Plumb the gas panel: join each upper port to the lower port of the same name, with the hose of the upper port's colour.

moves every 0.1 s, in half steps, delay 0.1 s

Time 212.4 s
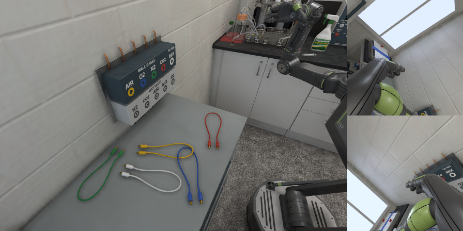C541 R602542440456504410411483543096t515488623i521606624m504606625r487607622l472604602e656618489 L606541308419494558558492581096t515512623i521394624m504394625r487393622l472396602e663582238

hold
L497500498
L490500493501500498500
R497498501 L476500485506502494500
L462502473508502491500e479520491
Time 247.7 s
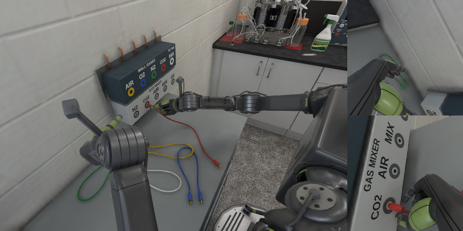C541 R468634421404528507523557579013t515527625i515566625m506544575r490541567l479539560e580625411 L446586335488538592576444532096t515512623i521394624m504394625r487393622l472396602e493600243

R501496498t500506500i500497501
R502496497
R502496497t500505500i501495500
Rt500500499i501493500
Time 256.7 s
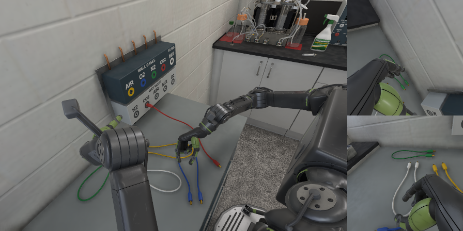C541 R503644349485566426405510529017t515525624i515569625m506543574r491541566l479539560e594626423 L446586335488538592576444532096t515512623i521394624m504394625r487393622l472396602e493600243

R513526454508466510500
R511532457506470509500
R510536466505478508500e484502487
R507538474504484505500e487498491
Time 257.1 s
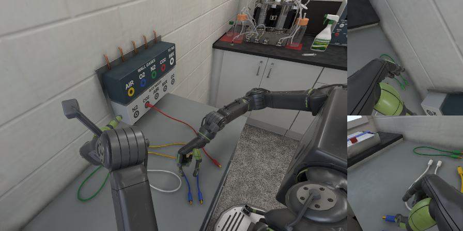C541 R505651339499569428400502504017t515525624i515569625m506543574r491541566l479539560e590626420 L446586335488538592576444532096t515512623i521394624m504394625r487393622l472396602e493600243

R505532484502490504500e490498493
R505524492
R504512498
R503502499
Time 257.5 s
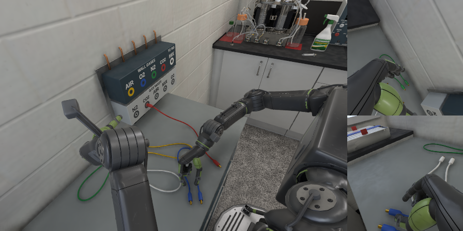C541 R507658335503570429400499496017t515525624i515569625m506543574r491541566l479539560e589627419 L446586335488538592576444532096t515512623i521394624m504394625r487393622l472396602e493600243

hold
hold
R502506489
R501516479
R500526471501498498500
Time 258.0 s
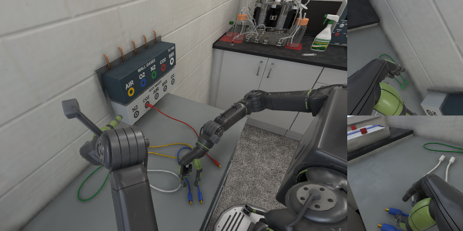C541 R506659334502570429400499496017t515525624i515569625m506543574r491541566l479539560e589628418 L446586335488538592576444532096t515512623i521394624m504394625r487393622l472396602e493600243

R501532469
R502530478
R504526491
R502518497
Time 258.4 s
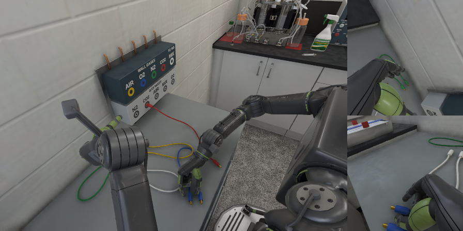C541 R506666328504571429400500495017t515525624i515569625m506543574r491541566l479539560e587632413 L446586335488538592576444532096t515512623i521394624m504394625r487393622l472396602e493600243

R503512499
hold
hold
hold
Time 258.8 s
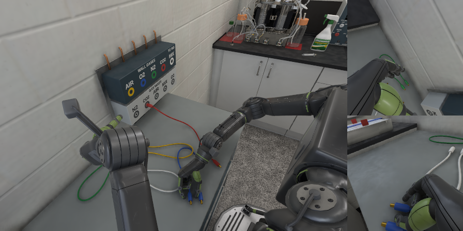C541 R506668328503570429400500495016t516525624i515569625m506543574r491541566l479539560e587633413 L446586335488538592577444532096t515512623i521394624m504394625r487393622l472396602e493600243

R503506499t499504500i500496500
R503508499
R504508500i500496500
Rt499504500i500495500
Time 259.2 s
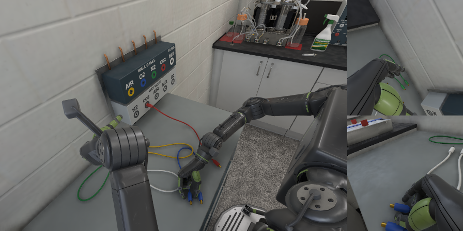C541 R506668328503570429400499495013t517528624i515567626m506543574r491541566l479539560e587633413 L446586335488538592577444532096t515512623i521394624m504394625r487393622l472396602e493600243

Ri500495500
Rt499504500i500494500
Rt498504500i500493500
Rt498504500i500493499
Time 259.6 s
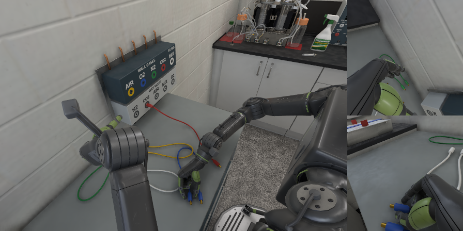C541 R506668328503570429400499495008t517531624i516564626m506543574r491541566l479539560e587633413 L446586335488538592576444532096t515512623i521394624m504394625r487393622l472396602e493600243

Rt498504500i500492499
Rt499501500i500496499
R504504500t500510497i502487496m500500498r500500499l500501499
R504498500t500518493i503479492m500500497r499500497l501500497
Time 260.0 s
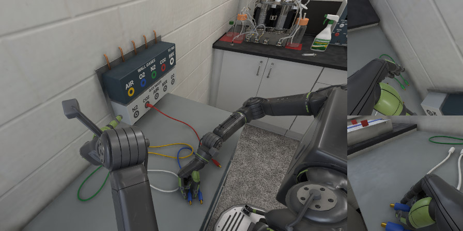C541 R506668328503570429400499495004t517533625i516560626m506543574r491541566l479539560e587633413 L446586335488538592576444532096t515512623i521394624m504394625r487393622l472396602e493600243

R504494500t501524491i504475489m500500497l501500497
R504492500m500500497r500500497l501500497
Rt501516495i503483494m500500497r500500497l501500497
Rt501510497i501488496m500500497
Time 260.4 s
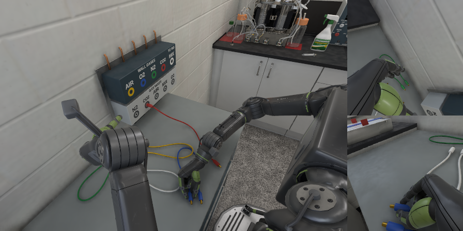C541 R506668328504571429400500495002t516534624i517558626m506544570r490540563l479539556e587633413 L446586335488538592576444532096t515512623i521394624m504394625r487393622l472396602e493600243

Rt500511497m500500497r500500497l500500498
Rm500500497l500500498
R502496501t501513496i502486495m500500497r500501497
R503490499t501515495i502484494m500500497l500501498
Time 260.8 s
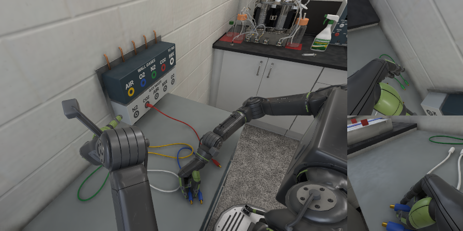C541 R506668328504571429400500495003t515533625i516558626m506544566r490540559l479539553e587632413 L446586335488538592576444532096t515512623i521394624m504394625r487393622l472396602e493600243

R503482499t501516495i502483494m500500497r500501498
R504474500i503483494m500501498
R503468502m500501498r500501498l500501499
R502470501500498500500
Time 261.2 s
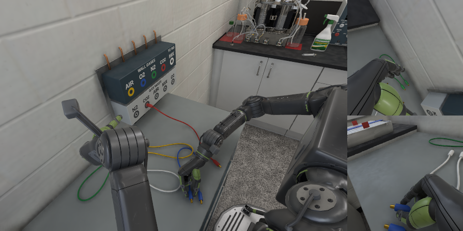C541 R506663328504571429400500495003t515533624i516558626m506545563r490542557l479540552e587631414 L446586335488538592576444532096t515512623i521394624m504394625r487393622l472396602e493600243

R503478499
R504488498
hold
hold
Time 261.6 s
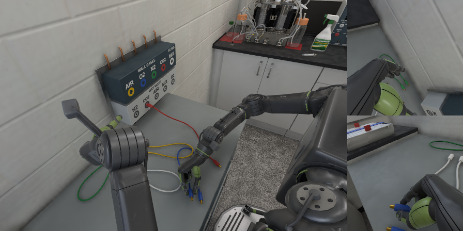C541 R506660328504571429400500494003t515533624i516558626m506545563r490542556l478541551e586630414 L446586335488538592576444532096t515512623i521394624m504394625r487393622l472396602e493600243

R504486505497502501500
R507474512493504500500e507490514
R509454523487506501500
R511438531483506501500
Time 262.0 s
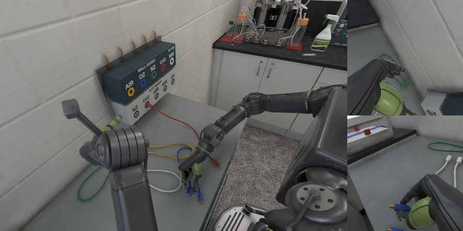C541 R507657329503568427400500496003t515533624i516558626m506545563r490542556l478541551e587629416 L446586335488538592576444532096t515512623i521394624m504394625r487393622l472396602e493600243

R516420539478508500500
R518410542476510501500
R518404545474510500500
R518404545475510498500t503519493i503480492r499501500l500501500
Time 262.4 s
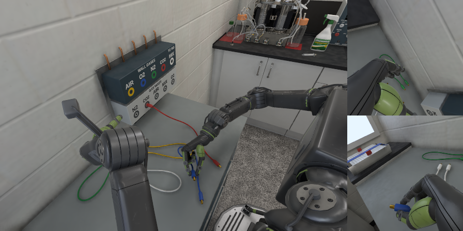C541 R509636339496553415400500504003t515533624i516558626m506545563r490542556l478541551e595625425 L446586335488538592577444532096t515512623i521394624m504394625r487393622l472396602e493600243

R520404546476510496500t502516495i502483494e529470533
R520406546479508496500
R520404546479508496500
R520406546480508494500
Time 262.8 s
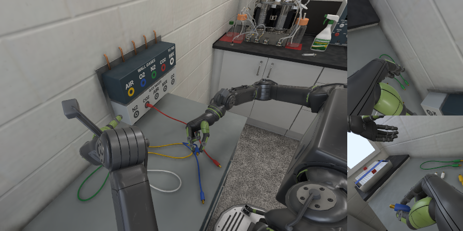C541 R512618347492541409401503510003t515533624i516558626m506545562r490543556l478542551e600620430 L446586335488538592576444532096t515512623i521394624m504394625r487393622l472396602e493600243

R522404547480508494500
R520406546479506496500t502517494i503482493
R520406546479506496500t503521493i504479491
R523406548479506496500t503524491i505476489
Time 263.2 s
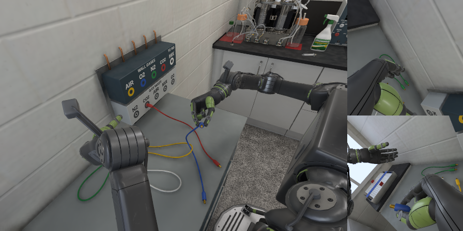C541 R516595359487525404402510516003t515533624i516558626m506545562r490543556l478542551e607613436 L446586335488538592576444532096t515512623i521394624m504394625r487393622l472396602e493600243

R526410552480506494500t503527489i505473487
R527416558482504495500t504530487i505471485
R528418563481500497500t505533485i507468483
R532424566482498498500e524484511
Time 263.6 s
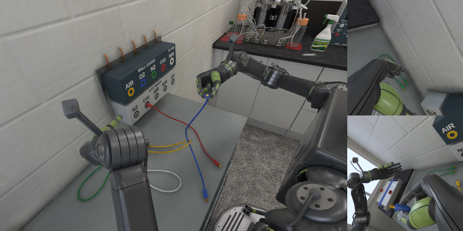C541 R521576371485511402403516517003t515534624i516557626m506545562r490543556l478542551e612608439 L446586335488538592576444532096t515512623i521394624m504394625r487393622l472396602e493600243

R532426568482498498500e522484510
R534426569482498498500e519486507
R534426569482498498500e513486506
R533430571482498498500e513484506
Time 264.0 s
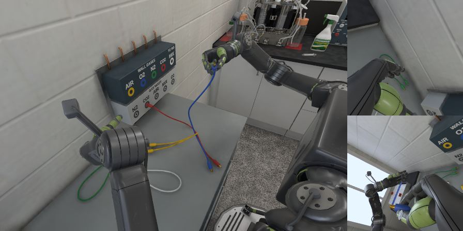C541 R528559386486498401403520513002t515534624i516557626m506545562r490543556l478542551e617605441 L446586335488538592576444532096t515512623i521394624m504394625r487393622l472396602e494600243

R532448573486498496500
R533464578491500496500
R534492584497500493500
R535514587501502491500
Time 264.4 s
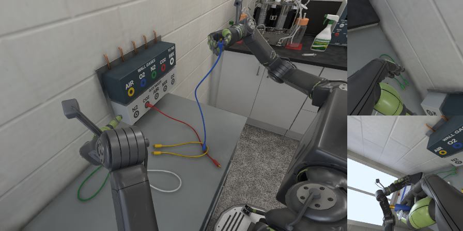C541 R534552403486492401404524512002t515534624i516557626m506545562r490543556l478542551e621602442 L446586335488538592576444532096t515512623i521394624m504394625r487393622l472396602e494600242

R530536586505506489500t505529487i506471485
R525550580509508487500t505532485i507468483
R517564570513512484500t505529487i506471485
R508576562516516482500t504531486i506470484
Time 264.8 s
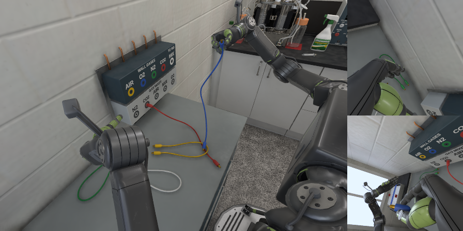C541 R539563421479499402408533519002t515534624i516557626m506545562r490543556l478542551e629603443 L446586335488538592577444532096t515512623i521394624m504394625r487393622l472396602e494600242

R501582553519520481500t504529487i506471485e537496502
R498586551517522480500t504531486i506469484
R497584548517524480500t505532485i506468483
R494580546517524480500t505529487i506471485
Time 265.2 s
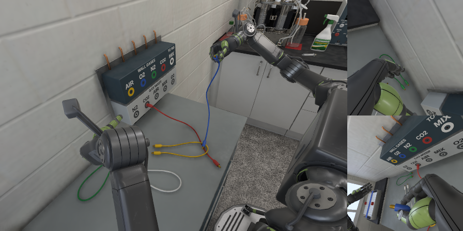C541 R538582432465515408418542538002t515534624i516557626m506545562r490543556l478542551e637604443 L446586335488538592577444532096t515512623i521394624m504394625r487393622l472396602e494600243

R492572542515526481500t505530486i506469484
R487564539509530482500t505532486i506468483
R484554535506532483500
R483546534505532484500
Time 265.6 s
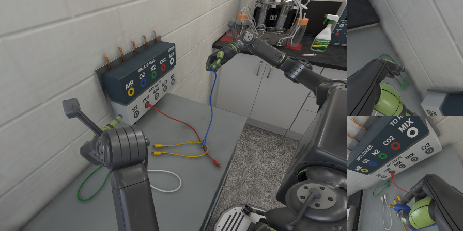C541 R535596441452527417432548555002t515534624i516557626m506545562r490543556l478542551e640604442 L446586335488538592576444532096t515512623i521394624m504394625r487393622l472396602e493600243

R481542533503534485500
R479540532501536487500t504525490i505475488r500501499
R480540530501536487500t503517494i503482493l500500499
R479540532503536485500t503515495i503484494
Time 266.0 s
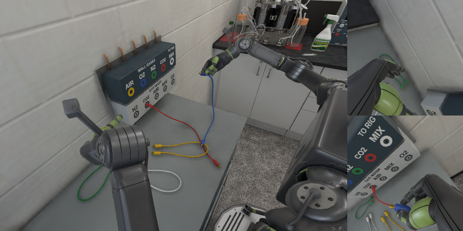C541 R530606449436534432453553571003t515534624i516557626m506545562r490543556l478542551e641604442 L446586335488538592577444532096t515512623i521394624m504394625r487393622l472396602e493600243

R478538531503536485500
R477538528500534486500t502517494i502482493l501500500
R479536525500534486500t502516495i502484494
R480530523500536486500
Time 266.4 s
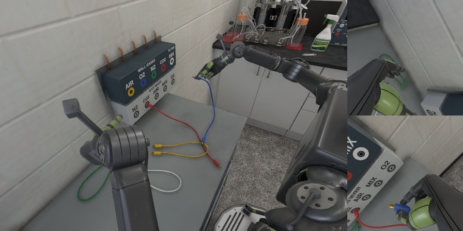C541 R524616457424544453483557581003t516533624i516558626m506545562r490544555l478542550e637604443 L446586335488538592576444532096t515512623i521394624m504394625r487393622l472396602e493600243

R479524518497536486500e463492502
R479524515495536485500l500500501
R480520513497536486500
R480520513496536488500
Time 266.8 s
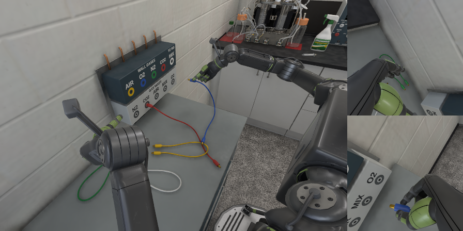C541 R519622461419551470507559581004t516533624i516558626m506545562r490544555l478542551e631603443 L446586335488538592576444532096t515512623i521394624m504394625r487393622l472396602e493600243

R480520513494536487500
R479520515494534487500
R477518514496532488500
R473520516496530488500
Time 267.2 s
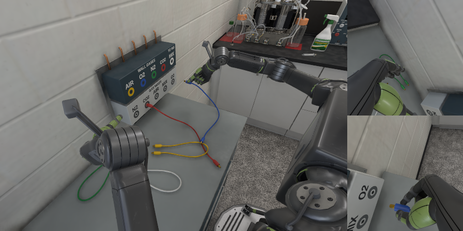C541 R514626465419558489533560573004t516533624i516558626m506545562r490544555l478542551e620602442 L446586335488538592576444532096t515512623i521394624m504394625r487393622l472396602e493600243

R466520519497524491500
R462518523498518492500
R463514524499510494500
R467510522t502518494i503482493
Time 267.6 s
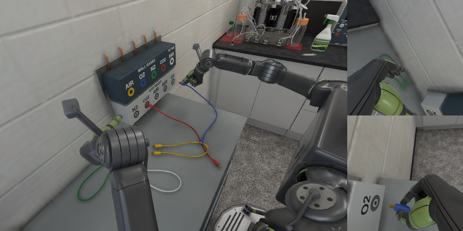C541 R505632471423564501549558565004t516533624i516558626m506545562r490544555l478542551e603601437 L446586335488538592576444532096t515512623i521394624m504394625r487393622l472396602e493600242

R479504515500502500500t502516495i503484494
R487500509
Re491492496
hold
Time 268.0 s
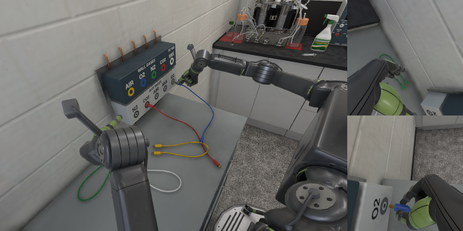C541 R501633473423564502549558565003t516533624i517558626m506545562r490544555l478542551e598600435 L446586335488538592576444532096t515512623i521394624m504394625r487393622l472396602e494600242

hold
hold
R500496504498498496500
R496494507495496492500
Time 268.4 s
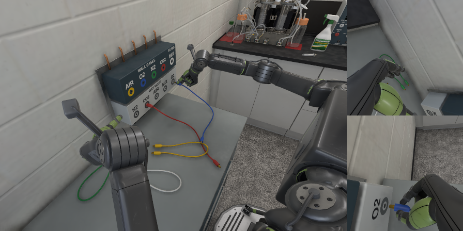C541 R501633473424565501550558565003t516533624i517558626m506545562r490544555l478542551e598599435 L446586335488538592576444532096t515512623i521394624m504394625r487393622l472396602e494600242

R490492508495496492500t502515495i501485494
R488494507496496495500t502514496
R488494507i501486495
R491496506
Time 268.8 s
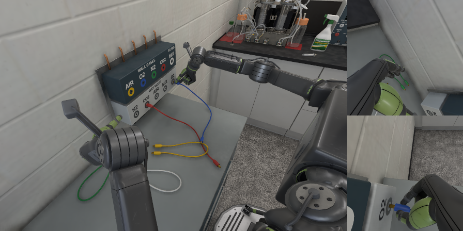C541 R498632475426567497550558565004t515533624i516558626m506545562r490544555l478542551e592596432 L446586335488538592576444532096t515512623i521394624m504394625r487393622l472396602e494600242

R492498505
R492496505t504517495i503483494
Rt505519494i504480492
Rt505521492i504477490
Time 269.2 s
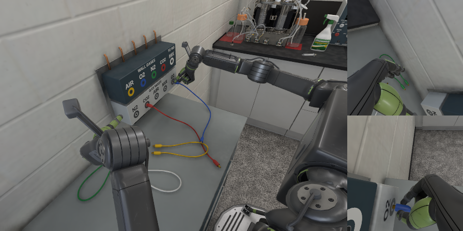C541 R497631476426568497550558564003t514534624i516558626m506545562r490544555l478542551e590596431 L446586335488538592577444532096t515512623i521394624m504394625r487393622l472396602e493600243

Rt505523491i504474488
Rt505524490i502472486
Rt505520493i502477490
R503498499t502507498i502492498
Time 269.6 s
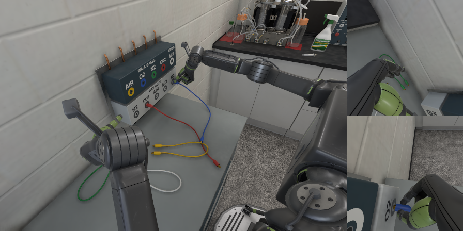C541 R497632476426568497551557564002t514534624i516558626m506545562r490544555l478542551e589596431 L446586335488538592576444532096t515512623i521394624m504394625r487393622l472396602e493600243

R507500500t501500500i503501501
R507500500t501497500i503503500
Rt501495500i502505500
Rt501493500i499508499m500499505r500498504l501498503
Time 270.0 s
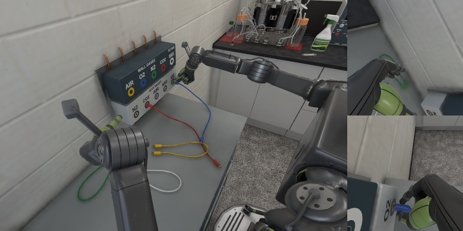C541 R497632476426567497550557565006t514532624i518561626m506545562r490544555l478542551e590596431 L446586335488538592576444532096t515512623i521394624m504394625r487393622l472396602e493600242

Rt501496500i498506499m500499506r500496505l500499503
R506498499502500504500t500499500i497502499m500500507r500498506l501498505
R507500497503500509500m500500506r500500503l500499503
R508504498506500516500m500500505r500500502l500500502
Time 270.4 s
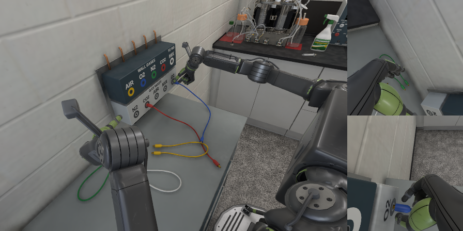C541 R497632475425566498549558565013t515527624i516567625m506544569r490541561l478540555e591596432 L446586335488538592576444532096t515512623i521394624m504394625r487393622l472396602e494600242

R511504498510500521500m500499503r500500502l500500502
R512506496513500525500m500500502r500500502
R513506494516500527500r500500502
R512506493515498529500r500500502l501500502e552530515
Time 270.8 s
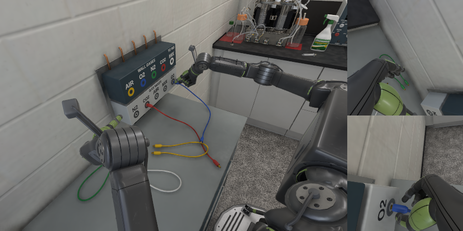C541 R499633475414551504539559571012t515528624i516566625m506543574r490541564l478540558e604605437 L446586335488538592577444532096t515512623i521394624m504394625r487393622l472396602e493600242

R510506495515498529500i499500500
R510506495513498528500r500500502
R510506495511500524500
R508502495510500518500l500499500
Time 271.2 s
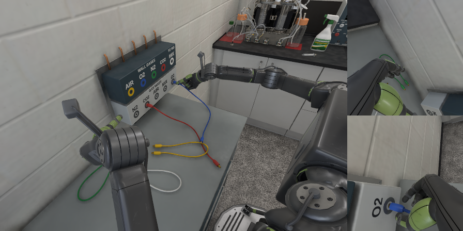C541 R500634474407535507527558577013t515528624i515567625m506544574r490541566l479540559e611609438 L446586335488538592577444532096t515512623i521394624m504394625r487393622l472396602e494600242

R507500497507500512500
hold
hold
hold
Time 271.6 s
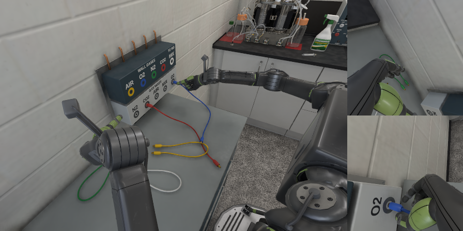C541 R501634474404528508523557579013t515528624i515567625m506544574r490541566l478539559e615613438 L446586335488538592576444532096t515512623i521394624m504394625r487393622l472396602e494600242

R499500502t500505500i500495500e494512494
R496502502e491516492
Rt500505500i500495500e492510495
Rt500499500i500494500
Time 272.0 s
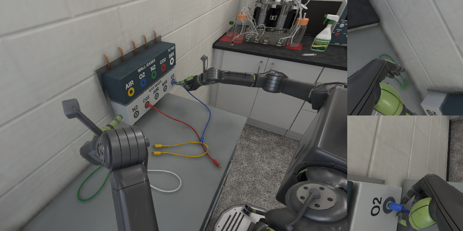C541 R500634474404528508523557579008t515530625i515563626m506544574r490541566l478539559e614615437 L446586335488538592576444532096t515512623i521394624m504394625r487393622l472396602e493600242

Ri501495500
Ri501494500
Ri501494500
Ri501494500
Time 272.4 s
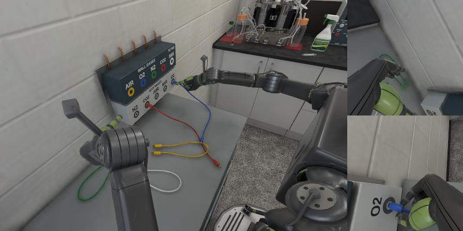C541 R500635474404528508524557579007t514529625i516557626m506544574r490541566l478539559e614615437 L446586335488538592576444532096t515512623i521394624m504394625r487393622l472396602e493600243

Rt501510498i501491497r500500499
Rt502523493i503480491m500500497r500500497l501501498
Rt504533487i506471484
Rt504534486i504469483m500500497r500500497l501501497
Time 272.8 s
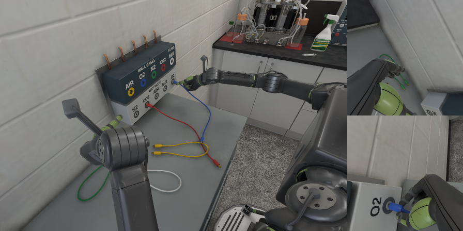C541 R500635474405528508524557579003t514531624i520554626m506544572r490541564l479539558e614615437 L446586335488538592576444532096t515512623i521394624m504394625r487393622l472396602e493600243

Rt505537483i503466479m500500497r500500497
Rt507539482i507464478m500500497r500500497l500500498
Rt507539481i507463477m500500497r500500497l500500498
Rt508540480m500500497r500500497l500500498
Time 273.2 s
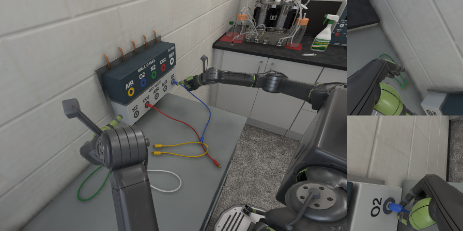C541 R500635474404528509524557579002t512532624i517554626m506544568r490540561l479540555e614615437 L446586335488538592577444532096t515512623i521394624m504394625r487393622l472396602e493600243

Rt508541480i508461476m500500497l500501498
Rt508541479i508460475m500500497r500501497l500501498
Rt508542479i509459474m500500497l500501498
hold
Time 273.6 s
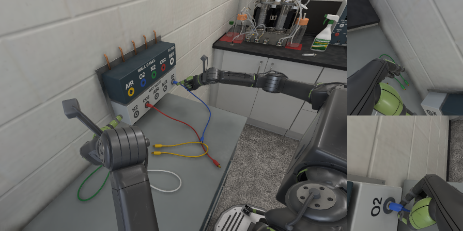C541 R500634474404528509524557579001t512534624i516555626m507544564r490541557l478541552e614615437 L446586335488538592577444532096t515512623i521394624m504394625r487393622l472396602e494600243

hold
Rt508541478i509457473m500501499r500501499l500501499
R500498500
R500496500e494510494
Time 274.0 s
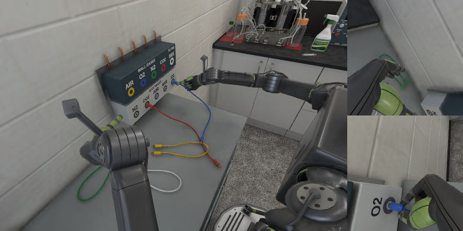C541 R500634474404528509524557579001t512534624i516556626m507545563r490542556l478542551e614615437 L446586335488538592576444532096t515512623i521394624m504394625r487393622l472396602e493600243

R496494502e491514492
R492494505e485510493
R487492506
R483492508
